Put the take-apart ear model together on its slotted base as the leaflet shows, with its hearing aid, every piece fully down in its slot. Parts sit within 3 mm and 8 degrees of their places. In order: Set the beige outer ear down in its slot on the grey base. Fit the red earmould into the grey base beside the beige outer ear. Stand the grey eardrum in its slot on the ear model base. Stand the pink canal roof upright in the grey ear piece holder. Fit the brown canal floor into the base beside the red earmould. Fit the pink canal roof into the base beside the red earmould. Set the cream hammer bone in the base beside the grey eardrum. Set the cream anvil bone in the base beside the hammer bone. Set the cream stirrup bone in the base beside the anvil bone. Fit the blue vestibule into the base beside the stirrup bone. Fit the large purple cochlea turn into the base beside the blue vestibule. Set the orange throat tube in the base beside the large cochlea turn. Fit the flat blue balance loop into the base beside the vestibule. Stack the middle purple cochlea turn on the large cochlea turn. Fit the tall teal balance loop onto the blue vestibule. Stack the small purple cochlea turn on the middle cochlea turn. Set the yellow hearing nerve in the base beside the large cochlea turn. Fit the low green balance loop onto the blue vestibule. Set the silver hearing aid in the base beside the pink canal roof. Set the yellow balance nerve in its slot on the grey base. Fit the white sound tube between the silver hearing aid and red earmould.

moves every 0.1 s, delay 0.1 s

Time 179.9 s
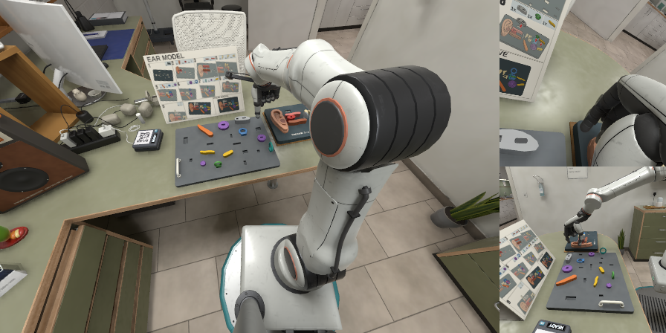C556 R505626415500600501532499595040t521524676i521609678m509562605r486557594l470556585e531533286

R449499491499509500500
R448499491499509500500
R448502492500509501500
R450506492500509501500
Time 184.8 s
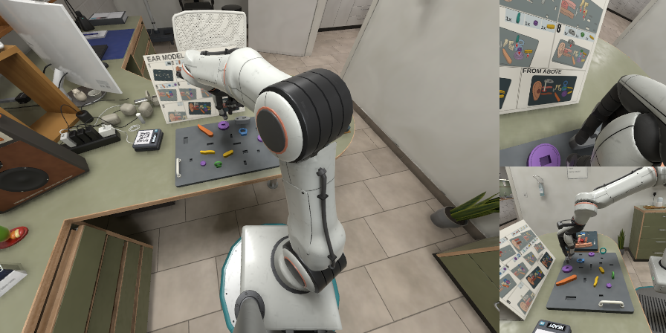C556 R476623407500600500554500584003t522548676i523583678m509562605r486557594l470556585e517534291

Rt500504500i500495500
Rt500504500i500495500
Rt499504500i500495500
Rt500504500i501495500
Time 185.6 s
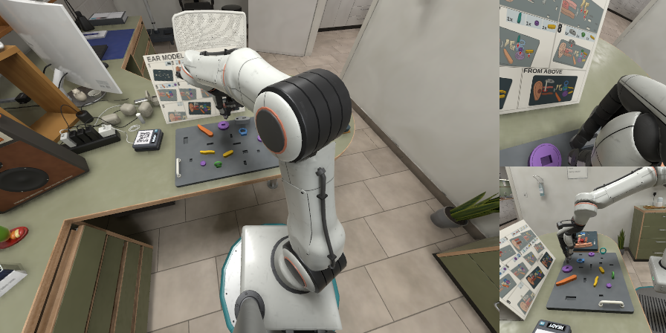C556 R474629409500600500554500584003t521549677i522584678m509562605r486557594l470556585e516539294

R484512499t500483500i499518500
R486513499t500482500i500515499
R493511500t500486500i500513500
R498507499501499500500t500491500
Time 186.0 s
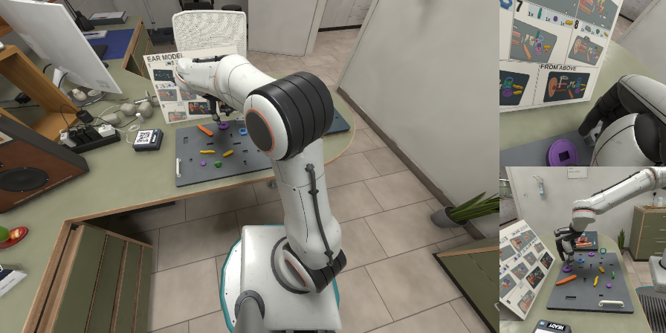C556 R469630407500600500554500584037t521526677i522607678m509562605r486557594l470556585e513536294

hold
hold
R501498500
hold
R501500499
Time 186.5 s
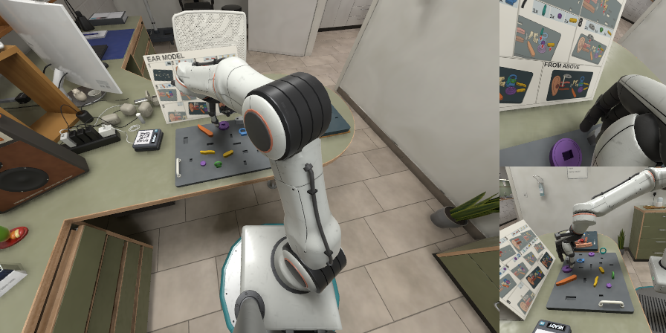C556 R469630407500600500553500585040t521524677i522609678m509562605r486557594l470556585e513536294

R501502499
R500507499500501501500
R499512498
R499514498
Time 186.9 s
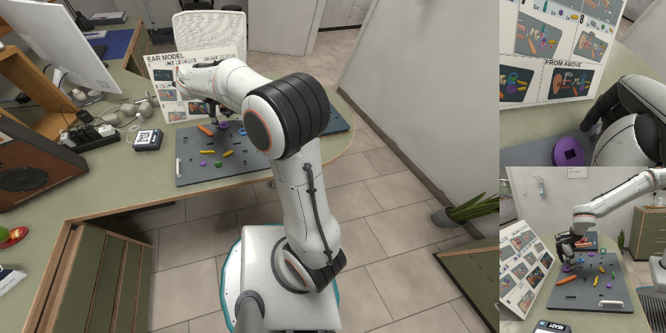C556 R469634406500600500554500584040t521524677i522609678m509562605r486557594l470556585e512537295

R500511498t500502500i500499500
R501507499500500500500t500506500i500494500
R501503500t500506500
Rt500505500i500494500
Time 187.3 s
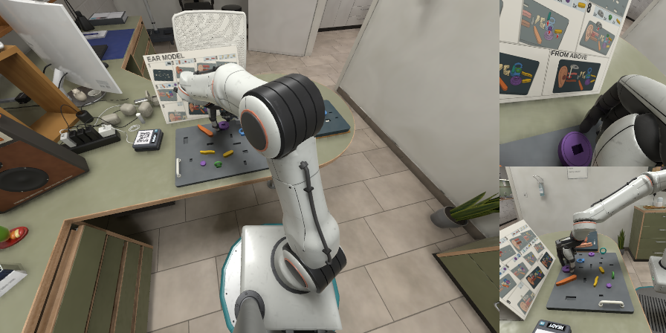C556 R469638406500600500554500584033t521528677i522605678m509562605r486557594l470556585e512538295

R501499499t500504500i500494500
Rt500502500i500497499
Rt500505499i500493498m500500498r500501498l500500498
Rt501509498i501490498m500499495r500500496l501500496
Rt501510498r500500496
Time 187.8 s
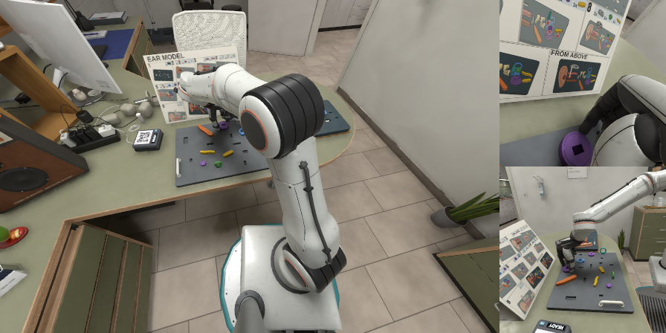C556 R469638406500600500554500584031t521529677i522602678m509562604r486557592l470556584e512538295

Ri501490498m500500495r500500496l501501496
R501496499m500500495r500500496l501501496
R501491499r500501496
R502484499m500500496r500501496l500501497
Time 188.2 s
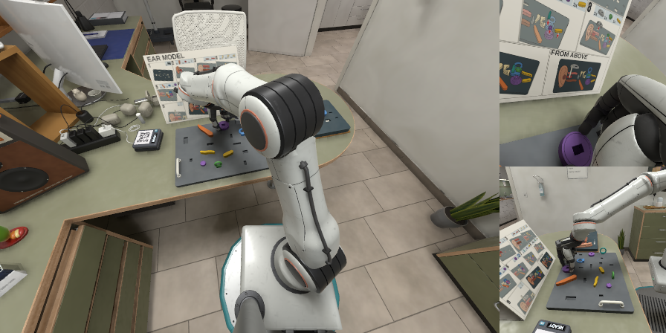C556 R469636406500600500554500584030t521530676i522602678m509561596r486557586l471557578e512537295

R503477499m500500496r500501496l500501497
R510472500
R521472501t500510499i501491499m500501496r499501496l500501497
R534476501499500500500
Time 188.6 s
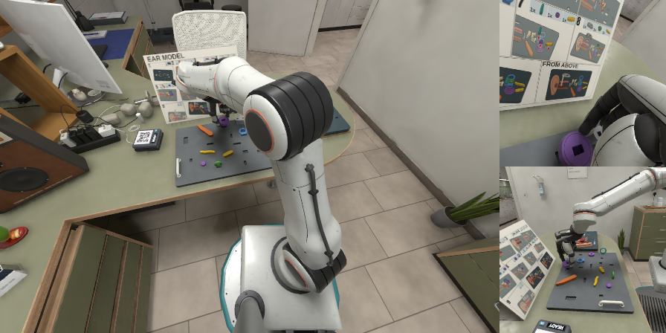C556 R473626407500600500554500584030t521530676i522602678m509561592r486558582l470558575e516535292

R546480502
R552487503m500502498r500502499l500501499
R555494503
R556498502
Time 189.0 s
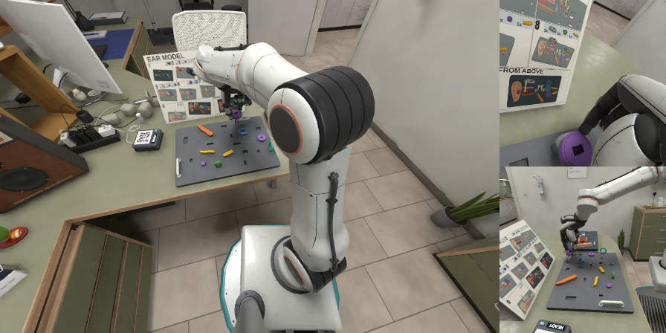C556 R494620408499600499554501584031t521530677i522602678m509564589r486560580l469560573e525530286

R556499502500500500500t501510498r499502499
R557499502
R556499502
R556498503
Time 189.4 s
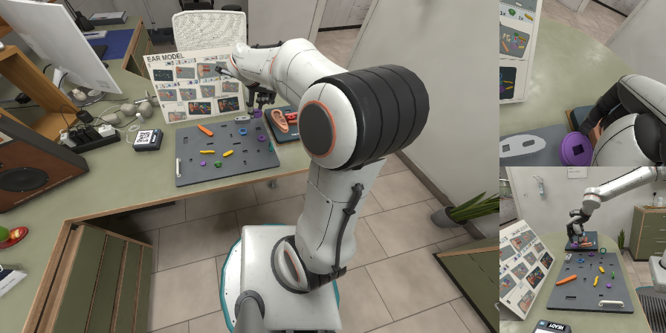C556 R515625412498600499553502585031t521530676i522602678m509564589r485561579l469560573e532533285

R557498503500500499500
R556499502
R556500502
R556499503
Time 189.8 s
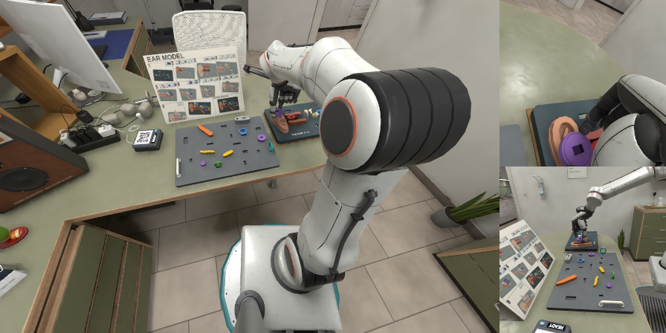C556 R542625413499600498553502585031t521530676i522602678m509564589r485561579l469560572e537532283

R555498503
R555498503
R555499503
R556499502500500499500
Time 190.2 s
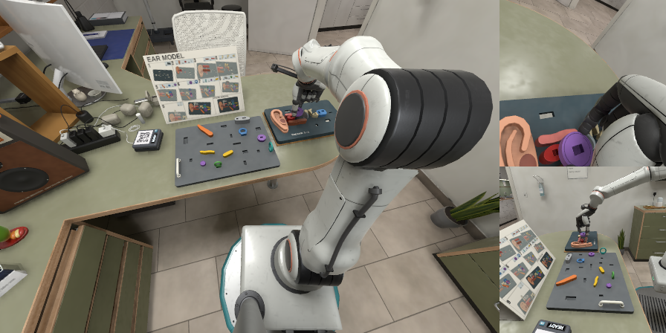C556 R563625414499600498553502585031t521530676i522602678m509564589r485561579l469560572e542533285

R556499502
R554501503
R553506503
R546511502
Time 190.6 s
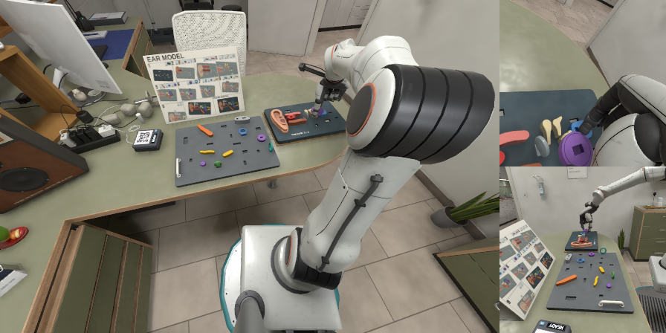C556 R587626416499600498553503585031t521530676i522602678m509564589r485561579l469560572e548535290

R536516501
R522516500
R510513500
R503507499
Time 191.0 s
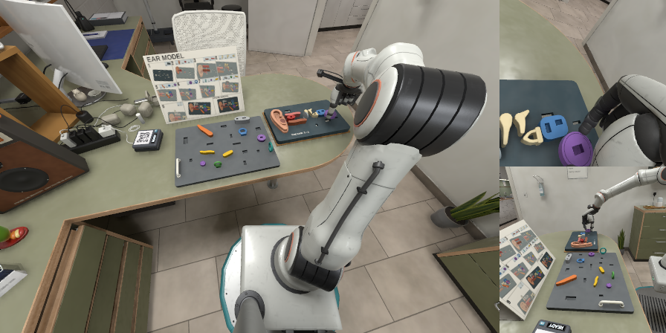C556 R601633416499600498553503585031t521530676i522602678m509564589r485561579l469560572e552537295

R500502499
R500499499500500500500
hold
hold
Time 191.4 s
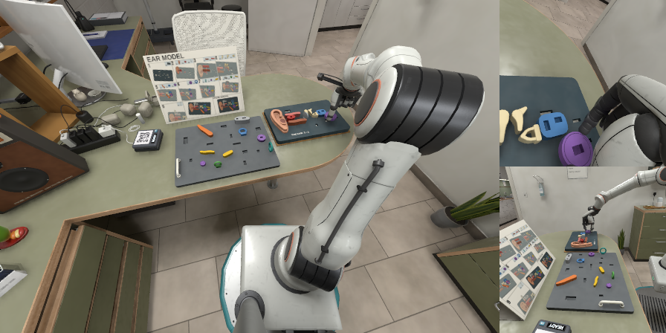C556 R601634416499600498553502585031t521530676i522602678m509564589r485561579l469560572e552537295

hold
hold
R499499499
R498499500
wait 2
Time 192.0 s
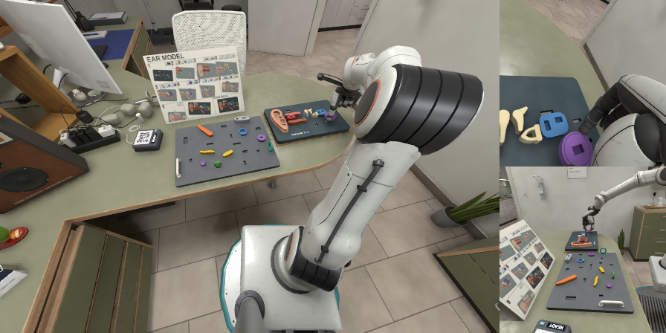C556 R601634417499600498553502585031t521530676i522602678m509564589r485561579l469560572e552537295

hold
R499500498501500500500
R499502498502500500500
R499503499
R499504499
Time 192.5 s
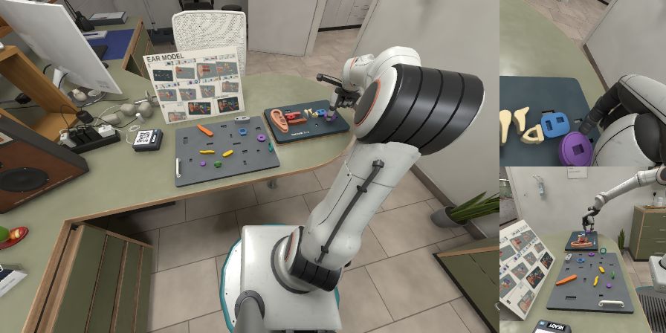C556 R600635416499600499553501585031t521530676i522602678m509564589r485561579l469560572e552537294

R500504499
R500504499
R500504499
R500505499
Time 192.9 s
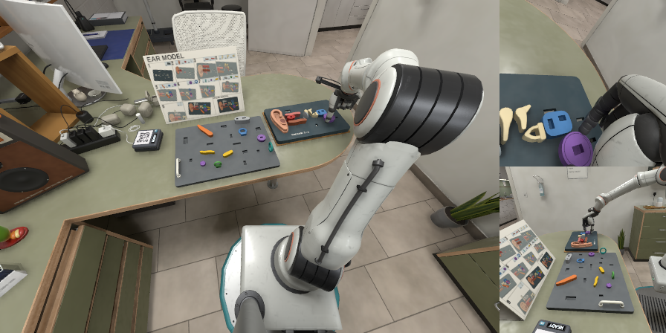C556 R600637416499600499553501585032t521530676i522602678m509564589r485561579l469560572e552537295

R500505499
R500504499
R500502499
hold
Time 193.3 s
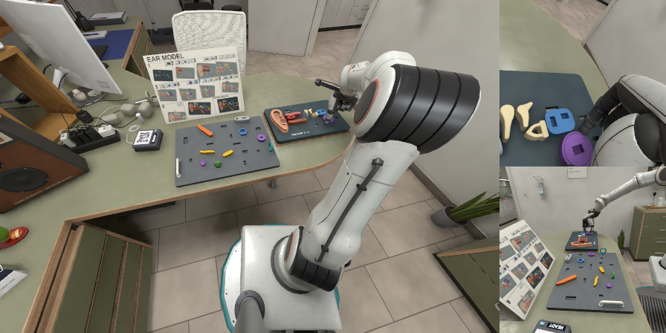C556 R600639416499600500553501585032t521530676i522602678m509564589r485561579l469560572e552538296

hold
R500500499t500507499i500493499
R500499499t500502500i500498500
Rt500499500i500501500
Rt500499500i500501500
Rt500498500i500502500
Rt500498500i500502500
Rt500496500i500504500
Rt500497500
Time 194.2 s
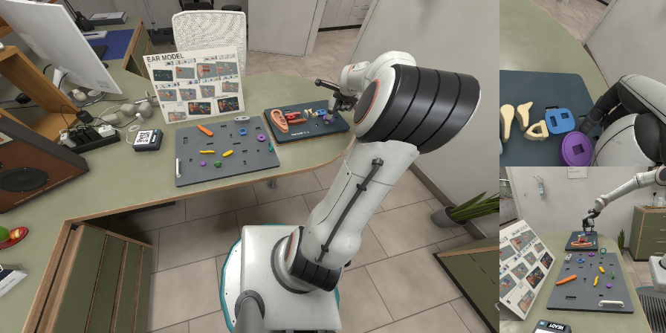C556 R601639416499600499553501585037t521527677i521606678m509564589r485561579l469560572e552538296

R499496499
R499491499t500502500i500499500m500499504r500499503l500499503
R499485499t500506500i500493500m499498517r501496514l501496512
R498480499i500489500
